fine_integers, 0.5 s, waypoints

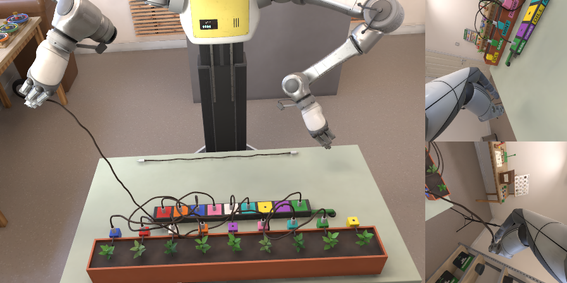R 745 -460 525, -12 -72 -68, 98 0 -17, 0, tips 17 39 135, 17 61 136, 7 48 68, -12 46 60. L 514 346 135, 0 58 -82, -100 0 0, 9, tips 16 -33 134, 17 -68 136, 7 -48 80, -11 -44 71. Base. Camera 1483 -13 995, -76 -3 -65, 1 100 -6
74542,-46002,52496,17252,18599,-9199,0,1658,3917,13516,1711,6131,13616,737,4834,6814,-1153,4620,6022,51416,34636,13507,-18735,18668,5957,862,1568,-3310,13412,1669,-6832,13557,669,-4751,8000,-1094,-4353,7127,0,0,0

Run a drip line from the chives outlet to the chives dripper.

66179,-48190,55485,15400,20096,-9823,0,1749,6070,12723,2102,3881,12727,737,4934,6714,-1156,4716,6049,51404,34598,13499,-18730,18668,5962,889,1554,-3320,13411,1656,-6847,13559,662,-4737,7995,-1095,-4294,7094,10,15,2
